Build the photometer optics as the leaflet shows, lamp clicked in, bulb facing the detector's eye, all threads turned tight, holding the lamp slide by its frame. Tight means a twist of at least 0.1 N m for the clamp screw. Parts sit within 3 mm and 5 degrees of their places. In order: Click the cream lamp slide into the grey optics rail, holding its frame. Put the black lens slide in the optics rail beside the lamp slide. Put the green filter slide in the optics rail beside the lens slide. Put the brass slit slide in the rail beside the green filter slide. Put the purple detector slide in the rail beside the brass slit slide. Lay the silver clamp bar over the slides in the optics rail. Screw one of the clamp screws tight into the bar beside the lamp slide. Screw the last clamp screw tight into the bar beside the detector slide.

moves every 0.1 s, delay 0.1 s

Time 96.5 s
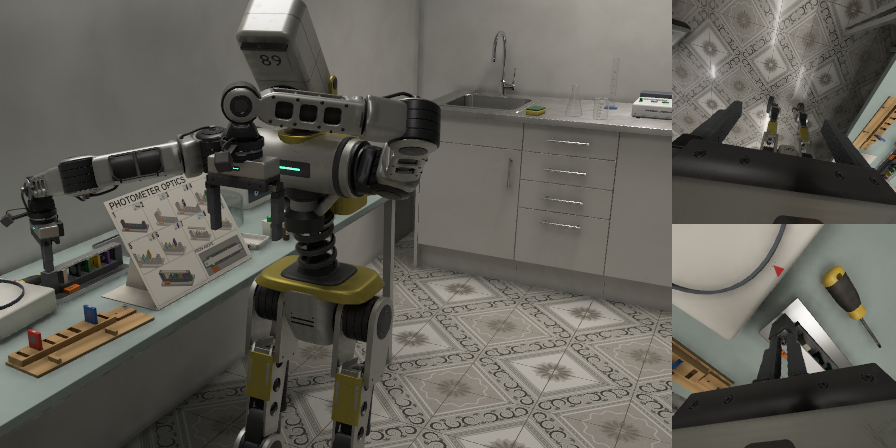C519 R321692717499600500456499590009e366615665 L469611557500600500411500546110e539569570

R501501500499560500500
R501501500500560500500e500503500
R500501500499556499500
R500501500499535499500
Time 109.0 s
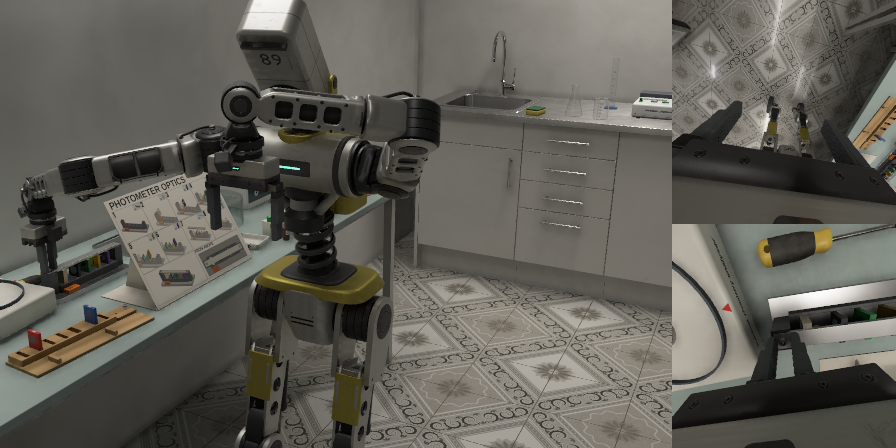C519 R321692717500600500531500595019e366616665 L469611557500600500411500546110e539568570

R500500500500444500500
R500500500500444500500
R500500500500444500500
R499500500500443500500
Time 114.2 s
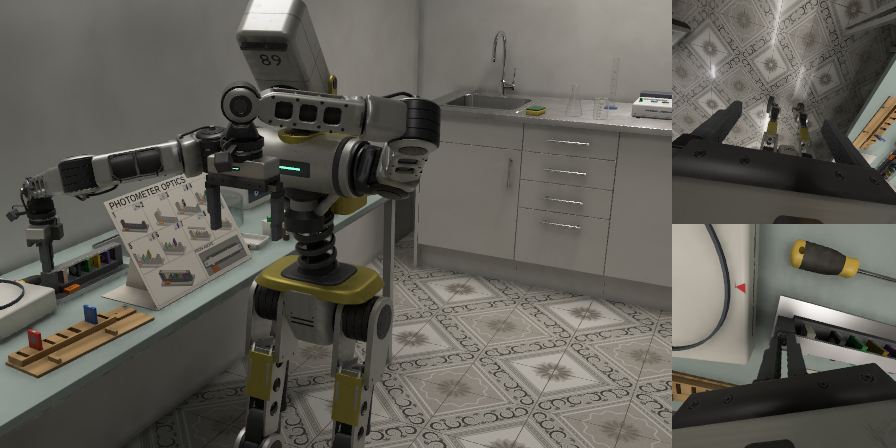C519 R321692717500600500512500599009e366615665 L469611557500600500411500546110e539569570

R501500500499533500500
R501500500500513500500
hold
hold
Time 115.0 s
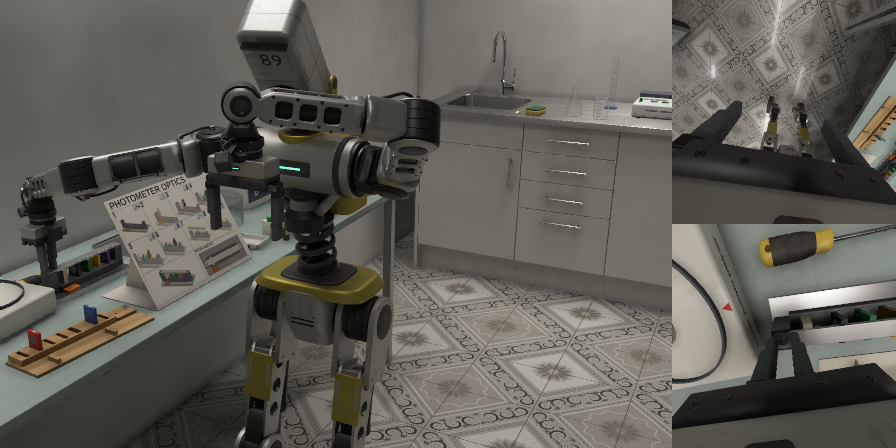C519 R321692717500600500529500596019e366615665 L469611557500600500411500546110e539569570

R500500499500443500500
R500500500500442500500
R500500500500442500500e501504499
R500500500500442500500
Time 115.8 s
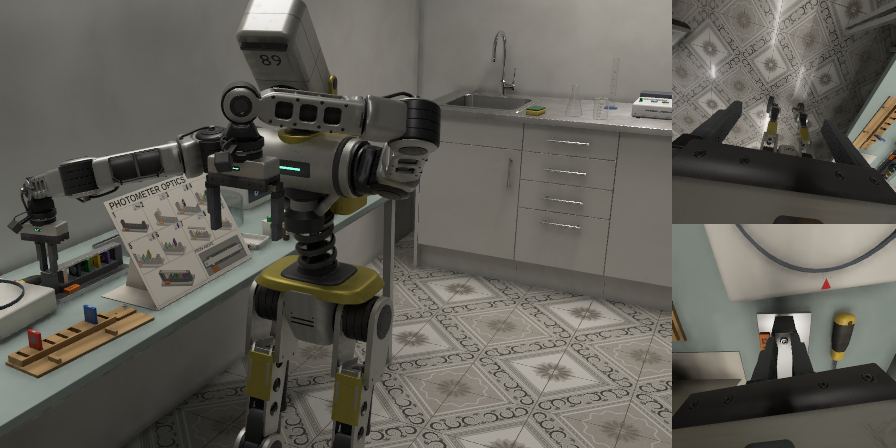C519 R321692717500600500402500518019e366616665 L469611557500600500411500546110e539569570

R500500500501443500500
R500500500501442500500
R500500500500442500500
R500500500500442500500e500505501
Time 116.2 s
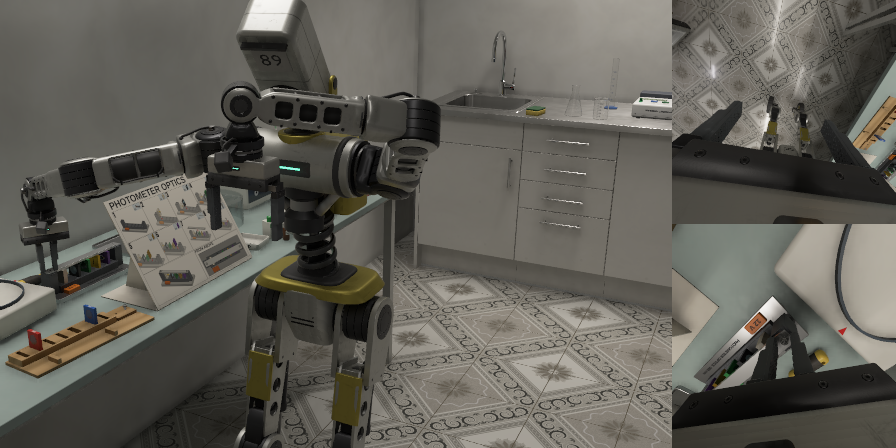C519 R321692717500600500421500439019e366616665 L469611557500600500411500546110e539569570

R500501501500443500500
R500501500500442500500
R500500500500442500500
R500500500500442500500
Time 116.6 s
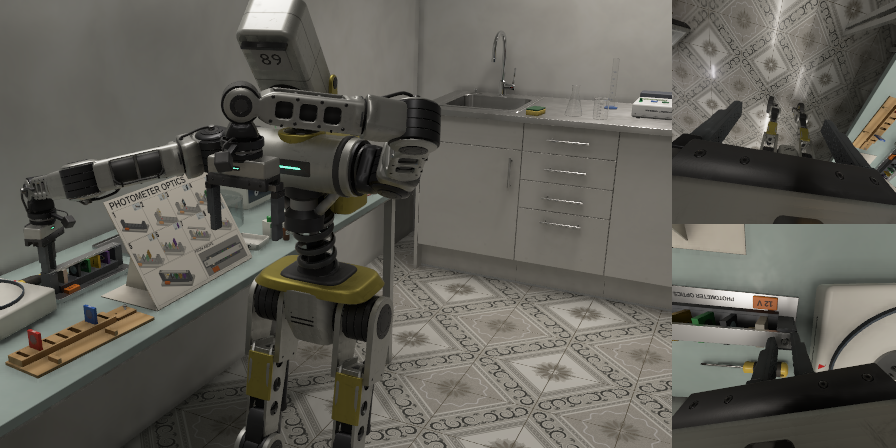C519 R321692717500600500493500400019e367618665 L469611557500600500411500546110e539569570

R500500500500442500500
R500500500500442500500
R500500500500443500500
R500500500500443500500
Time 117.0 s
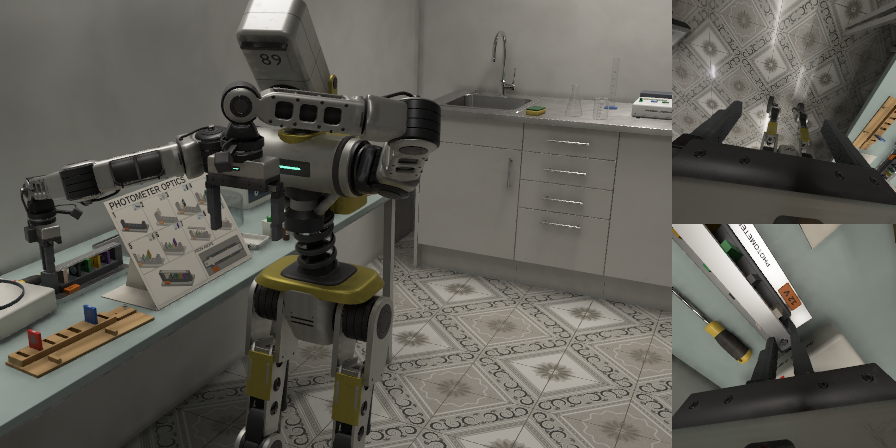C519 R321692717500600500570500429019e367618665 L469611557500600500411500546110e539569570

R500501500500442500500e501507500
R500501500500446500500
R500501500500466500500
R500501500500487500500
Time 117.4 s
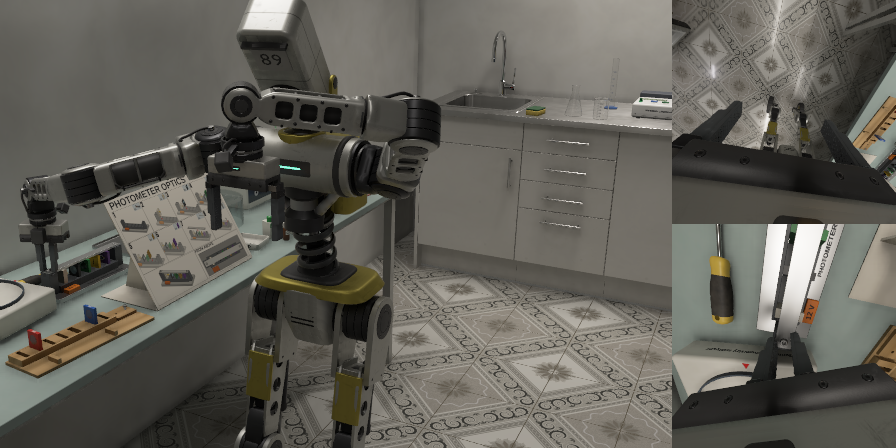C519 R321692717500600500600500503019e367620664 L469611557500600500411500546110e539569570

hold
hold
R500501500500524500481
R500501500500547500500
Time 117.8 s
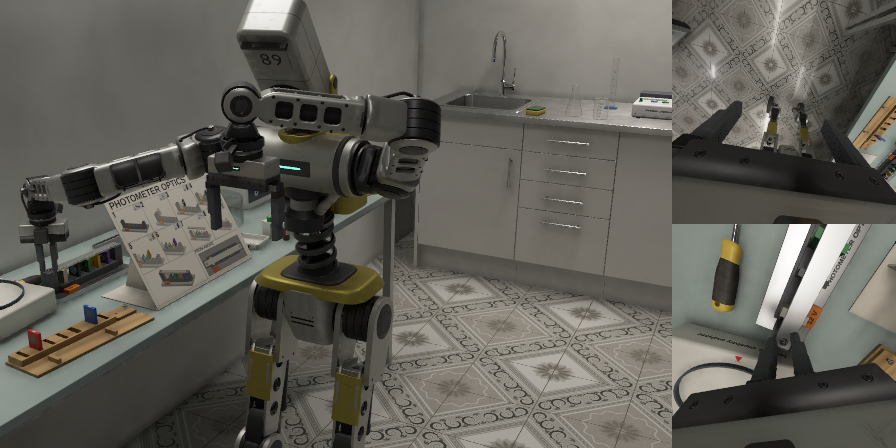C519 R321692717500600500599500514019e367620664 L469611557500600500411500546110e539569570

R500502500500557500500
R500502500500558500500
R500502500500558500500
R500502500500558500500
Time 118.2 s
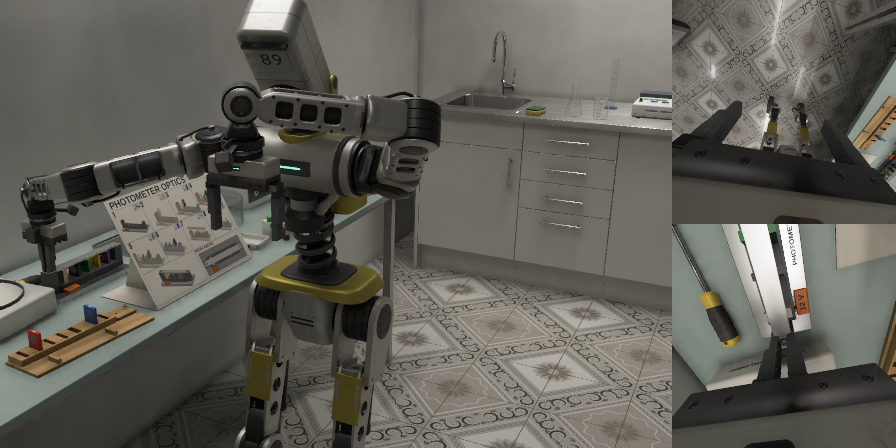C519 R321692717500600500583500444009e367619665 L469611557500600500411500546110e539569570

R500502500500559500500
R500502500500559500500
R500502500500558500500
R500502500500558500500
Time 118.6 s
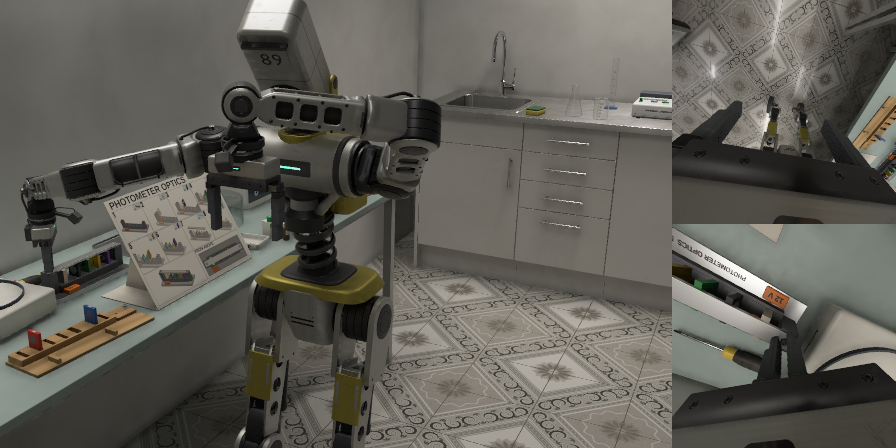C519 R321692717500600500513500401009e367617665 L469611557500600500411500546110e539569570

R500502501500558500500
R500502501500559500500
R500502501500559500500
R500502501500558500500
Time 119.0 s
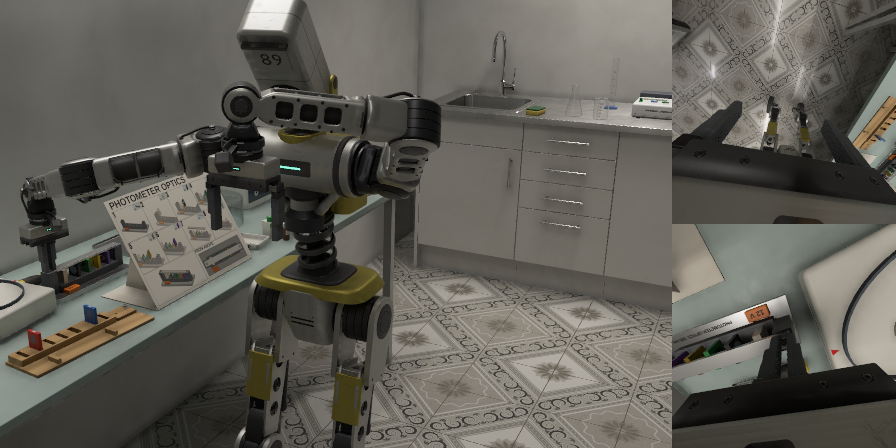C519 R321692717500600500435500424009e366616665 L469611557500600500411500546110e539569570

R500502501500558500500e501502499
R500502501500559500500
R500502501500559500500
R500502501500558500500
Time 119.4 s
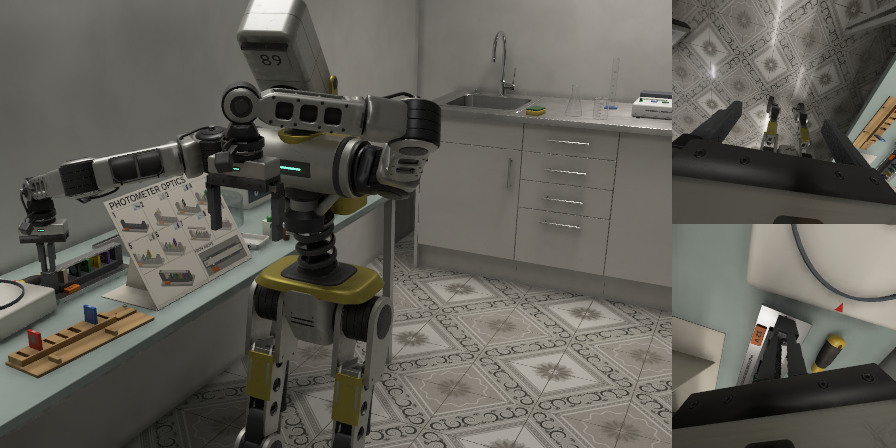C519 R321692717500600500400500499009e366617665 L469611557500600500411500546110e539569570

R500502501500558500500
R501502501500559500500
R501502501500559500500
R501502501500558500500
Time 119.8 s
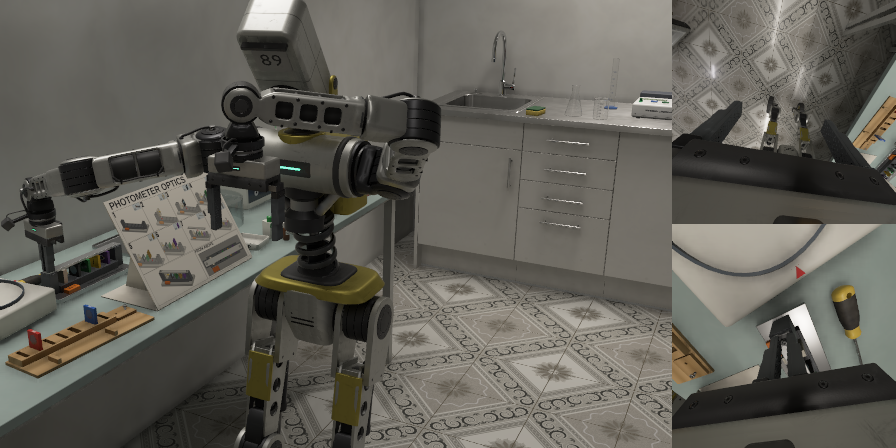C519 R321692717500600500432500574009e366616665 L469611557500600500411500546110e539569570

R501502501500558500500
R501502501500559500500
R501502501500559500500
R501502501500555500500
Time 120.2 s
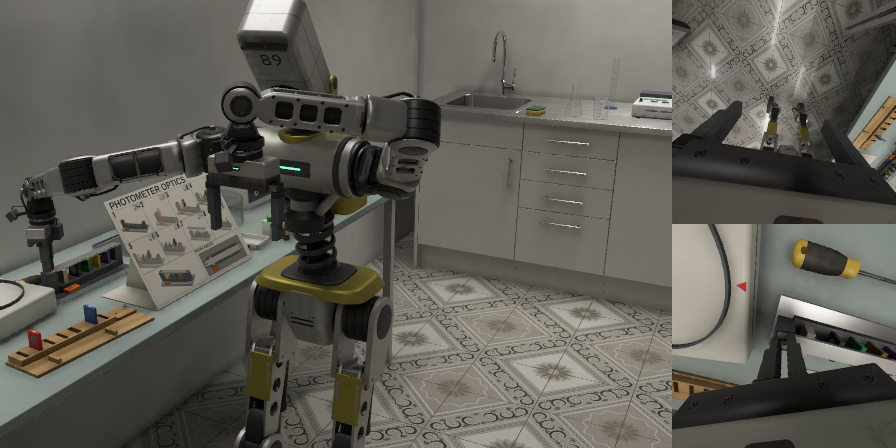C519 R321692717500600500510500599009e366615665 L469611557500600500411500546110e539569570

R501502500500535500500
R501502500500514500500
hold
hold
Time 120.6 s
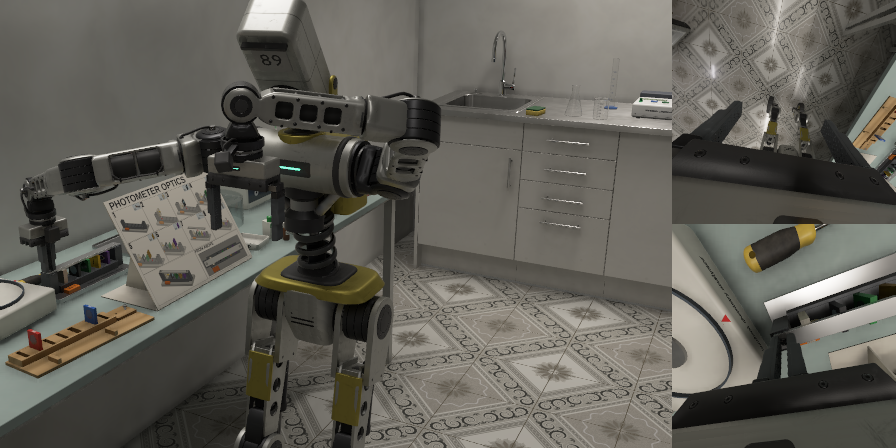C519 R321692717500600500558500582009e366615665 L469611557500600500411500546110e539569570

R500500500500500500500
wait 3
R500500500500476500510
R501501500500451500500
R501501500500440500500
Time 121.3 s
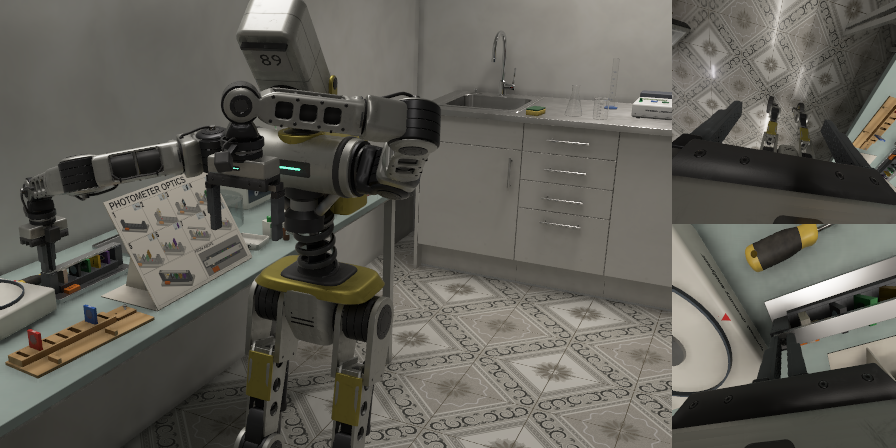C519 R321692717500600500548500588018e366615665 L469611557500600500411500546110e539569570

R500501501500440500500
R499501501500440500500
R499501500500443500500
R499501499500463500500
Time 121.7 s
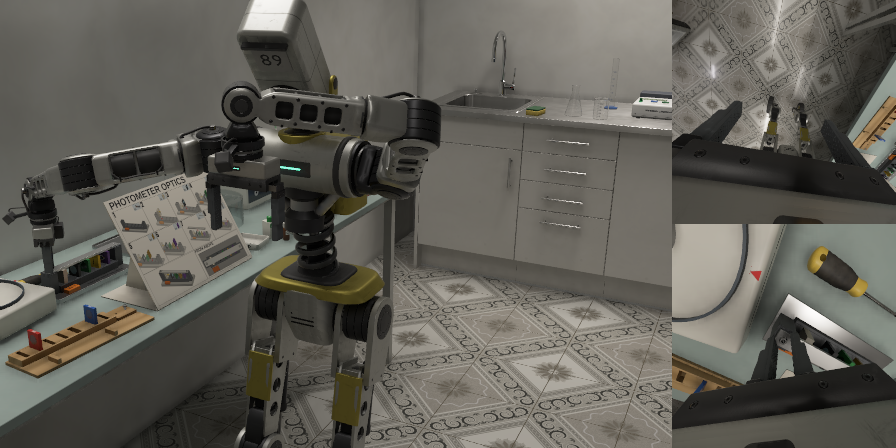C519 R322692717500600500463500593019e366614665 L469611557500600500411500546110e539569570

hold
hold
hold
R500501500500524500481
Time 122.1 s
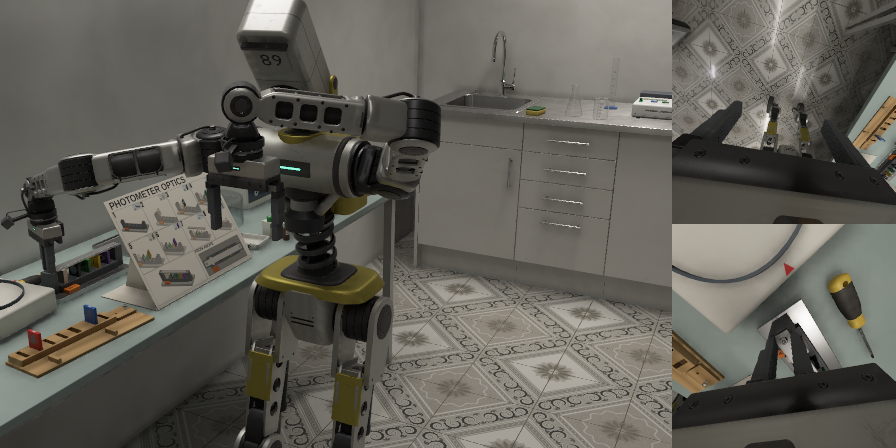C519 R321692717500600500436500576019e366614666 L469611557500600500411500546110e539569570

R500501500500549500500
R500502500500560500500
R499502500500561500500
R499502500500562500500
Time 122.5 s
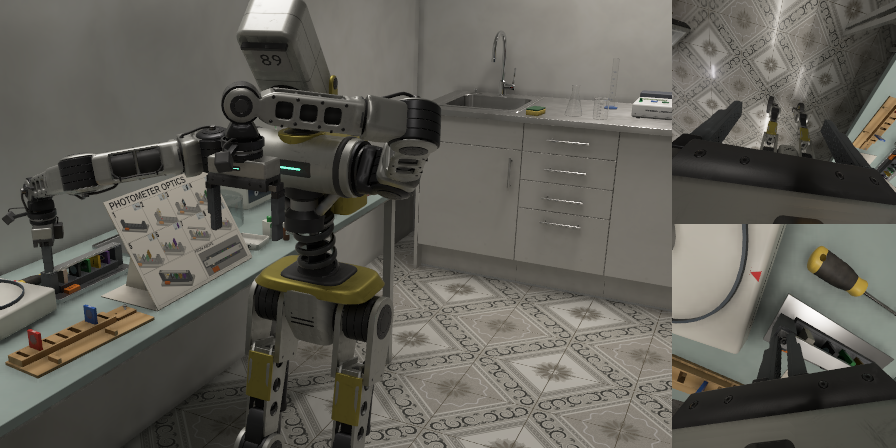C519 R321692717500600500485500599010e366614665 L469611557500600500411500546110e539569570

R500502501500558500500
R500502501500537500500
R500502501500515500500
hold
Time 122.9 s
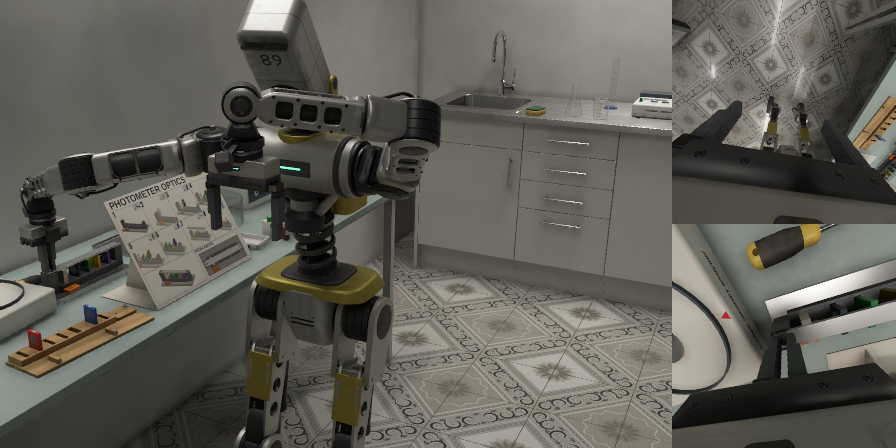C519 R321692717500600500556500583009e366614666 L469611557500600500411500546110e539569570

hold
R500500500500500500500
hold
hold
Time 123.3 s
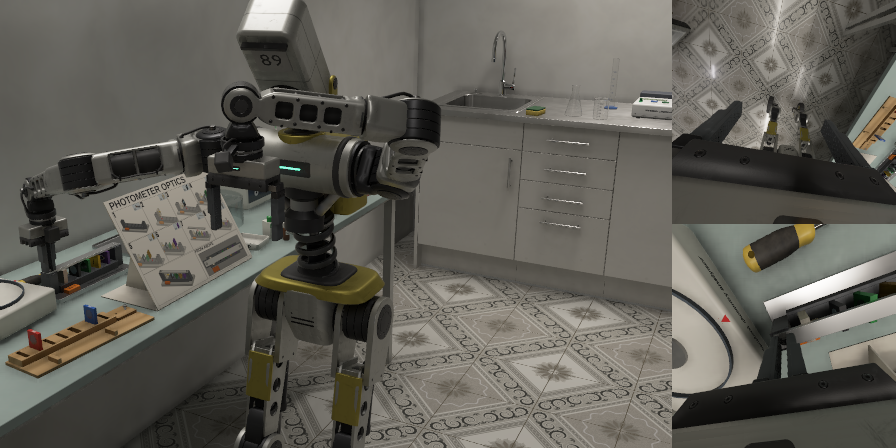C519 R321692717500600500558500581009e366614666 L469611557500600500411500546110e539569570

hold
R500500500500500500523
hold
hold
hold
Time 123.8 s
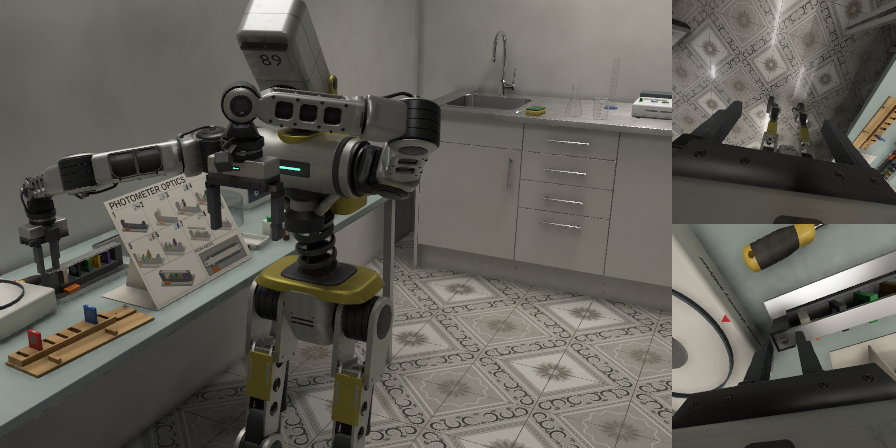C519 R321692717500600500558500581032e366614666 L469611557500600500411500546110e539569570

hold
R500493501
R500483501
R501472500500493500500
R501464500500482500500
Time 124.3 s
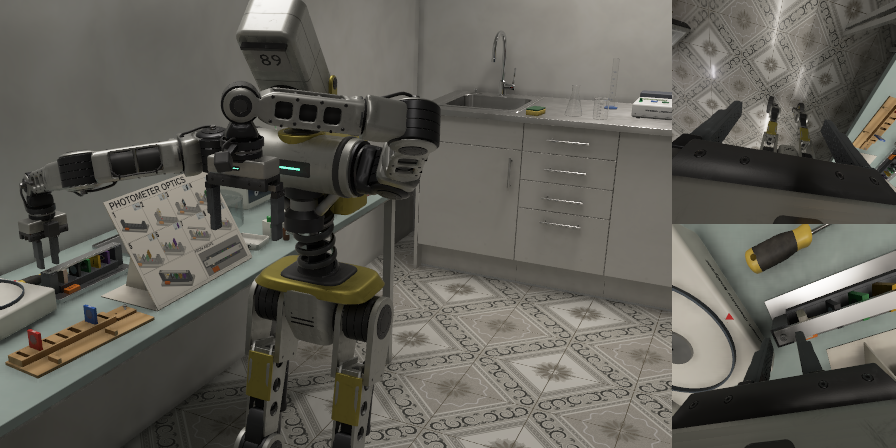C519 R321688717500600500557500582032e366612665 L469611557500600500411500546110e539569570

R500461500500470500500
R500461499500461500500
R506465496500456500500
R512470492500455500500
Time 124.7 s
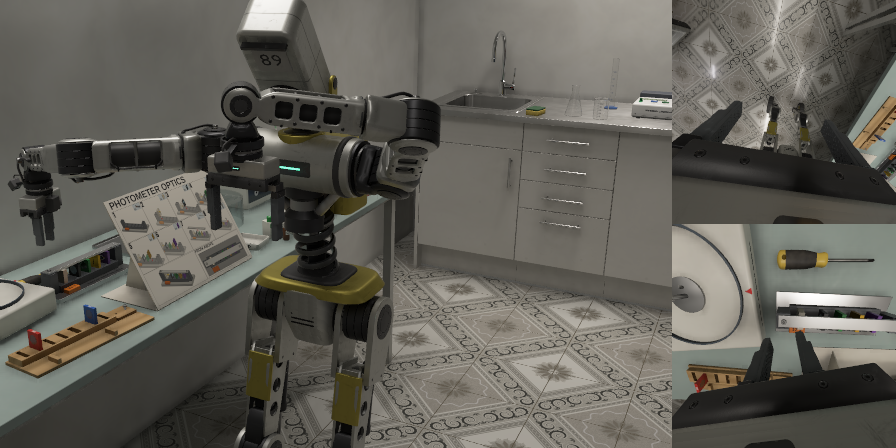C519 R321671717500600500514500599032e366604662 L469611557500600500411500546110e539569570

R518478487500455500500
R522486483500455500500
R525493482501454500500
R525496482501454500500
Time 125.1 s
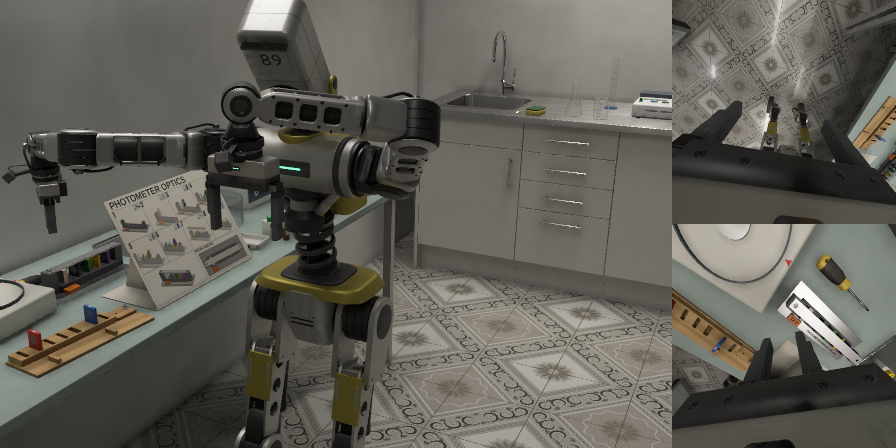C519 R330663711499600500451500587032e370597654 L469611557500600500411500546110e539569570

R525498482500454499500
R524500482500455499500
R524501483500455500500
R524500483500454500500
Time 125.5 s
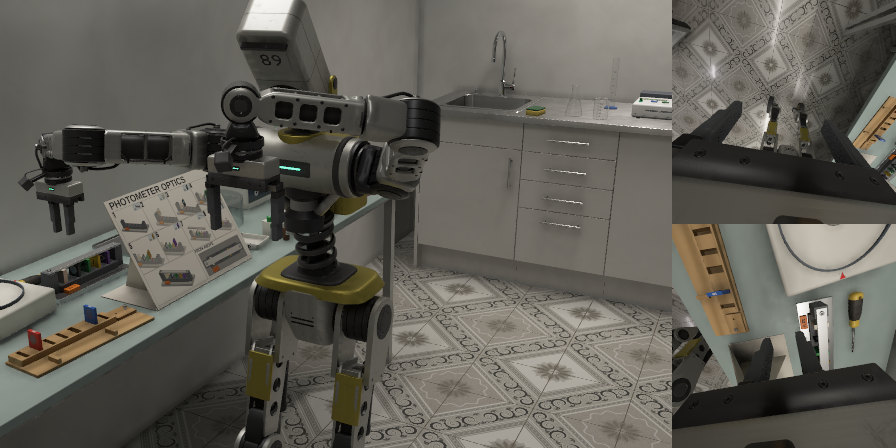C519 R340662703500600500407500538032e377594644 L469611557500600500411500546110e539569570

R523500483501454499500
R523500483501454499500
R523500483500455500500
R524500483500455500500
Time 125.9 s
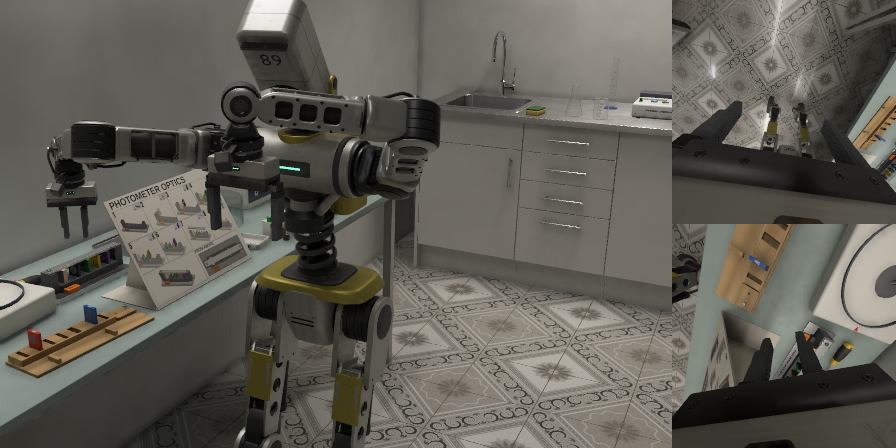C519 R350662696500600500404500472032e384590636 L469611557500600500411500546110e539569570

R524501483500455500500
R524502483500454499500
R524504484500454499500
R524506485500455500500
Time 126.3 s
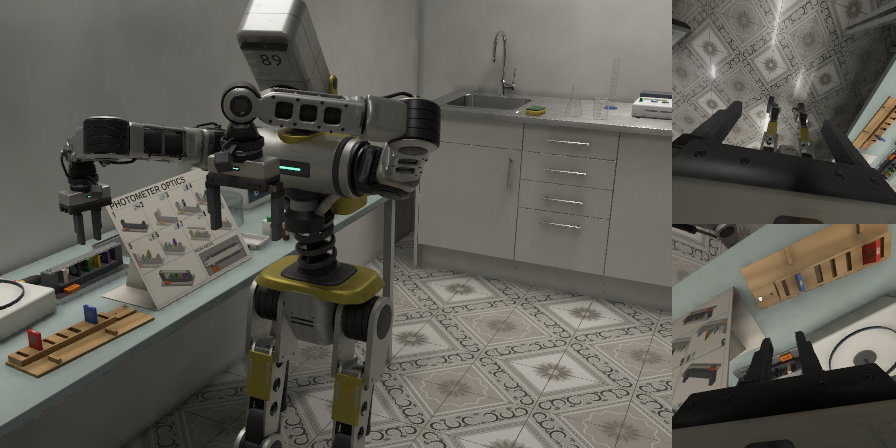C519 R360663688500600500442500419032e393586629 L469611557500600500411500546110e539569570

R524512487500455500500
R522518491500454500500
R516525498500454500500
R510530505500455500500
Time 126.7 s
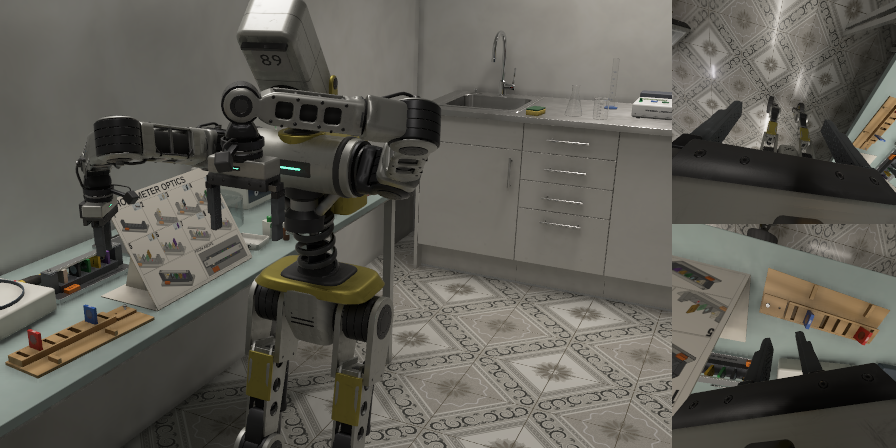C519 R370669684500600500504500400032e400586624 L469611557500600500411500546110e539569570

R506533509501455500500
R506534510501455500500
R506535511500457500500
R506535512500461500500
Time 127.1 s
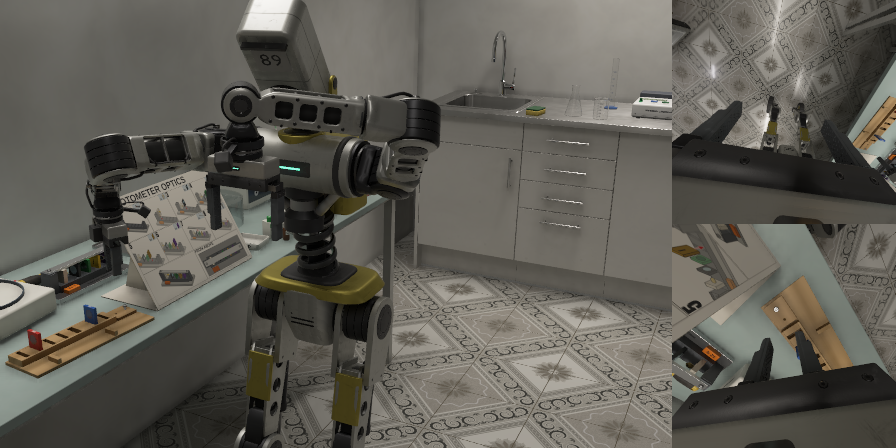C519 R373683687500600500564500423032e395595625 L469611557500600500411500546110e539569570

R505530512500474500500
R505523511500489500500
R504514507
hold
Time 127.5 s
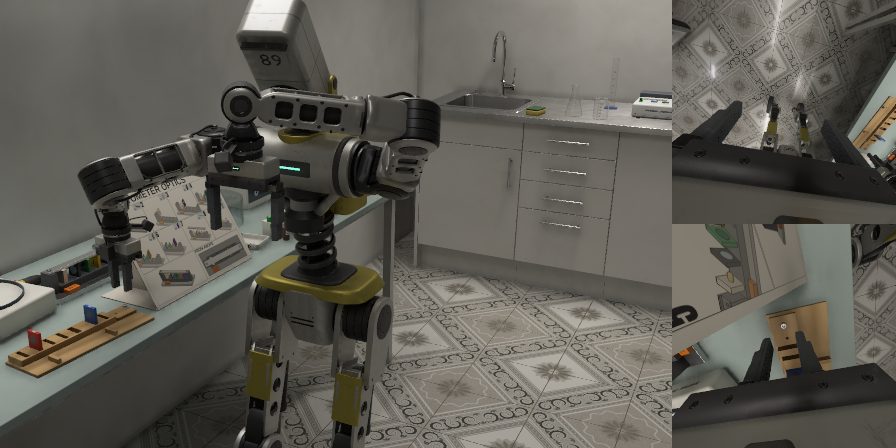C519 R375695692500600500584500447032e390608628 L469611557500600500411500546110e539569570

hold
hold
hold
R500508500
R500517500
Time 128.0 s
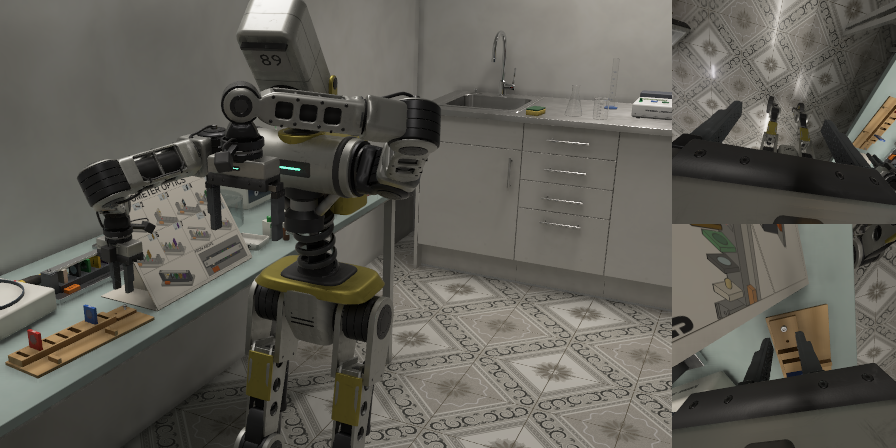C519 R375695692500600500584500446032e390609628 L469611557500600500411500546110e539569570

R500520501
R500519501
R500517500
R500514499
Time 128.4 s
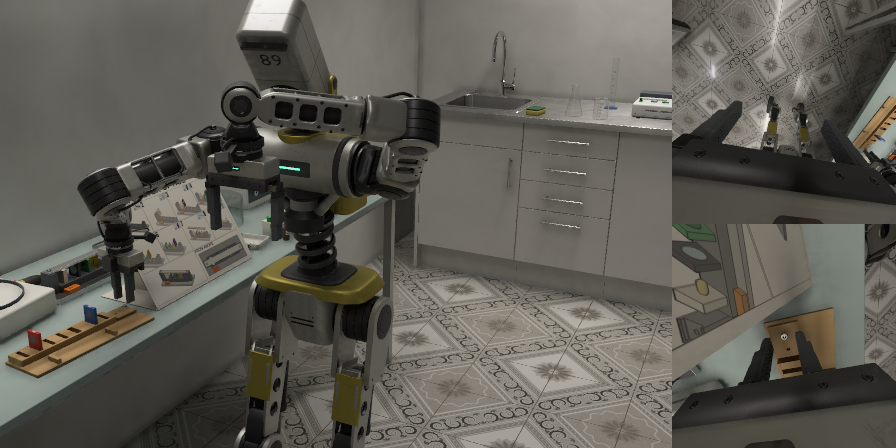C519 R375703692500600500584500446032e389615630 L469611557500600500411500546110e539569570

R500507500
R500502500
hold
R500500500
R500500500500500500468
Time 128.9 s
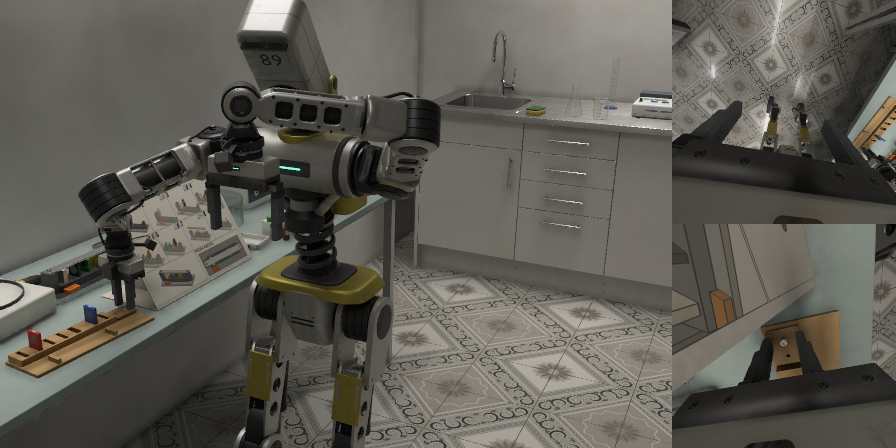C519 R375706692500600500584500446032e389618630 L469611557500600500411500546110e539569570

hold
hold
hold
R500499500
R500493500
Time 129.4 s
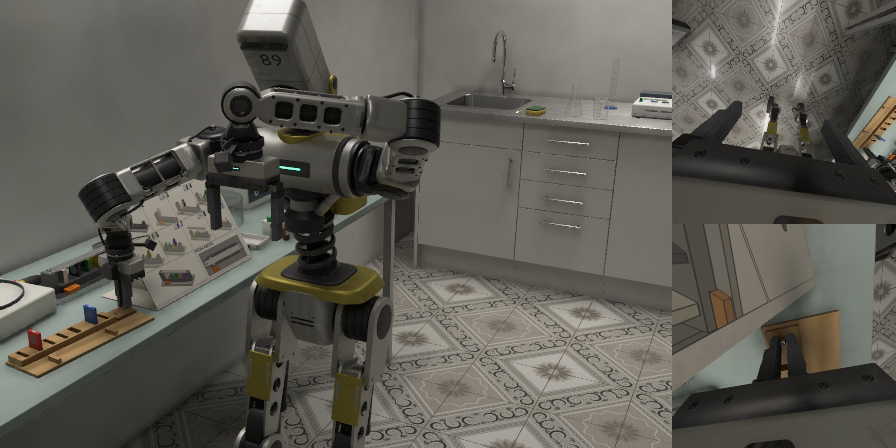C519 R375707692500600500584500446009e389618630 L469611557500600500411500546110e539569570

R500485500e498487500
R499476499
R495469497
R486464489
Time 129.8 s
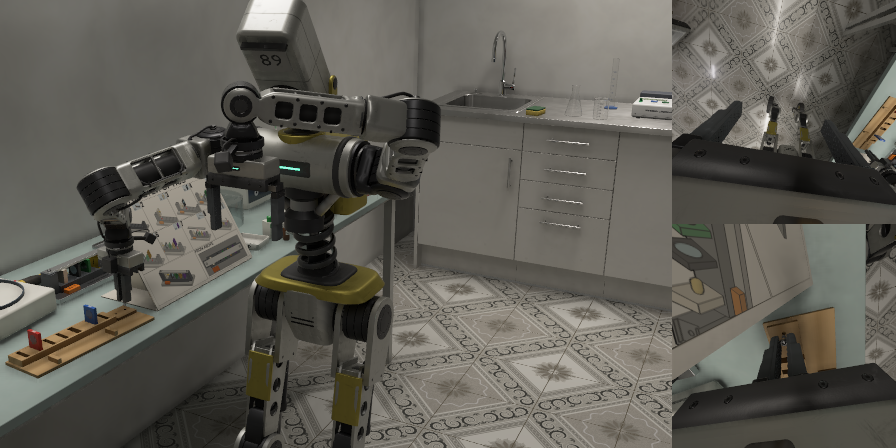C519 R375701692500600500584500446009e389613629 L469611557500600500411500546110e539569570

R475463484
R460468488
R449475498
R443484512500499500500
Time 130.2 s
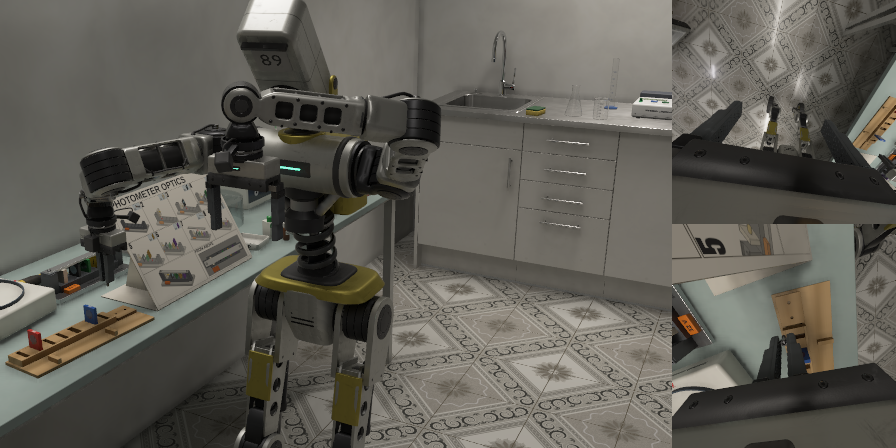C519 R365686687500600500584500446009e391602627 L469611557500600500411500546110e539569570

R442492523500498500500
R443496529500496500500
R445497532500494501500
R452498539500492501500
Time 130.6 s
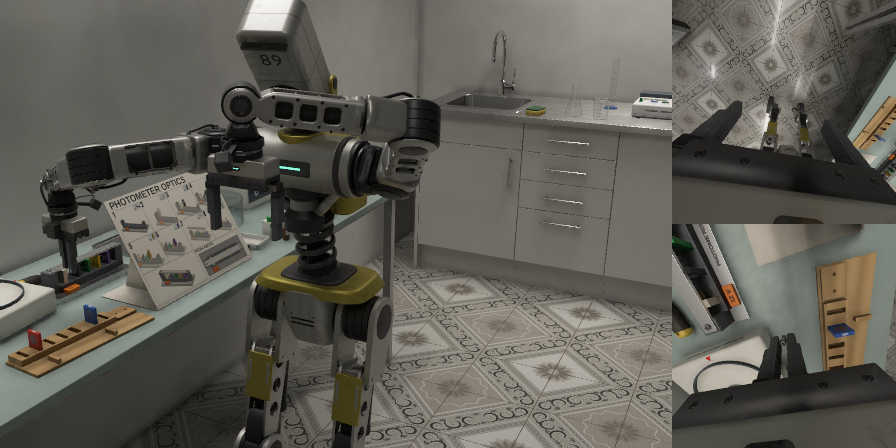C519 R341681696501600500586499449009e379603639 L469611557500600500411500546110e539569570

R461498548500490501500
R478498556499490501500
R496498561499490501500
R513498560500489501500
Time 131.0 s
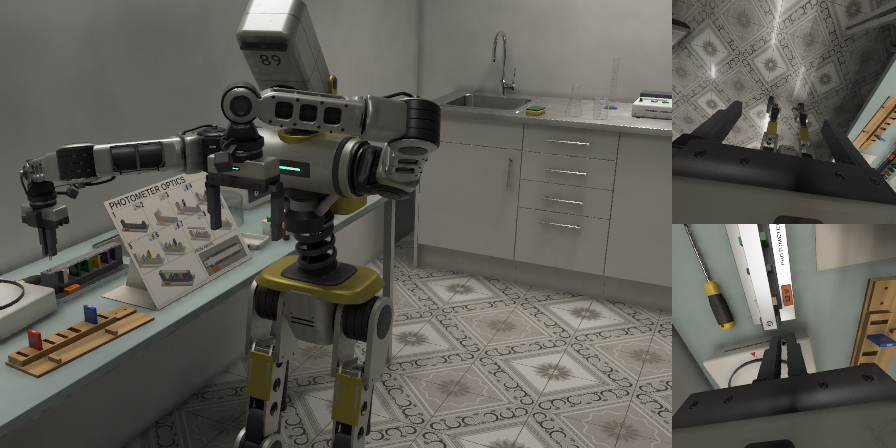C519 R325680715501600500592499460009e367606660 L469611557500600500411500546110e539569570

R524499558501489501500
R529499557500490500500
R531499557500490500500
R530499554500491500500
